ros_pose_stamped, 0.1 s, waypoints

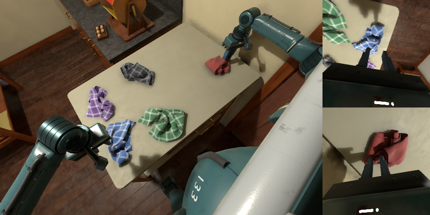R 475 -478 876, 3 17 -99, 18 97 17, 20. L 377 232 1014, 10 0 -99, 0 100 0, 35. Base. Camera 153 85 1505, 41 -17 -90, -56 -83 -9
right_pose: {position: {x: 0.4748, y: -0.4781, z: 0.8755}, orientation: {x: 0.092, y: 0.992, z: 0.086, w: 0.007}}
right_gripper: {position: 0.0197}
left_pose: {position: {x: 0.3767, y: 0.2322, z: 1.0141}, orientation: {x: -0.001, y: 0.999, z: 0.001, w: 0.051}}
left_gripper: {position: 0.0345}
base: {forward: 0.0000, left: 0.0000, turn_left: 0.000}

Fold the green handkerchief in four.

right_pose: {position: {x: 0.4724, y: -0.4856, z: 0.8856}, orientation: {x: 0.097, y: 0.994, z: 0.055, w: 0.002}}
left_pose: {position: {x: 0.3763, y: 0.2314, z: 1.0142}, orientation: {x: 0.004, y: 0.999, z: 0.001, w: 0.049}}
base: {forward: 0.0000, left: 0.0005, turn_left: 0.000}
